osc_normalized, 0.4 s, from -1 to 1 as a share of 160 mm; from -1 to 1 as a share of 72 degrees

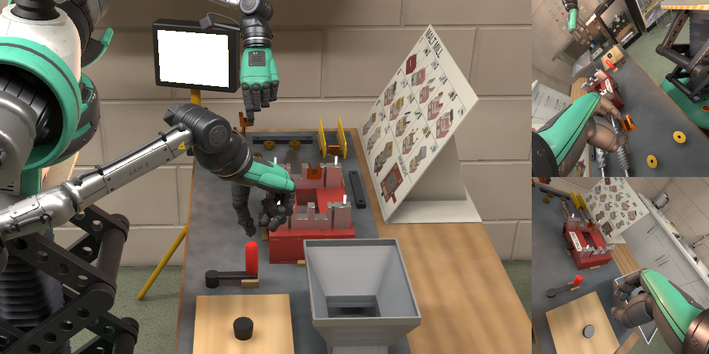R 415 -269 203, 0 0 -100, 82 57 0, 18, tips 15 31 124, 23 63 125, 6 64 125, -10 40 66, -21 39 60. L 410 228 151, 0 1 -100, -1 100 1, 9, tips 15 -29 124, 15 -62 125, 6 -45 62, -10 -42 56, -22 -41 51. Base. Camera 385 -1299 858, 3 87 -49, 100 -4 0

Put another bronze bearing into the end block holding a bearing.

[0.000, 0.000, 0.000, 0.000, 0.000, 0.000, 0.62, 0.000, 0.000, 0.000, 0.000, 0.000, 0.000, 0.000, 0.000, 0.000, 0.000, 0.000, 0.000, 0.000, 0.000, 0.000, 0.259, -0.431, 0.216, 0.000, 0.000, 0.000, 1.00, 0.000, 0.000, 0.000, 0.000, 0.000, 0.000, 0.000, 0.000, 0.000, 0.000, 0.000, 0.000, 0.000, 0.000, 0.000, 0.000, 0.000, 0.000]
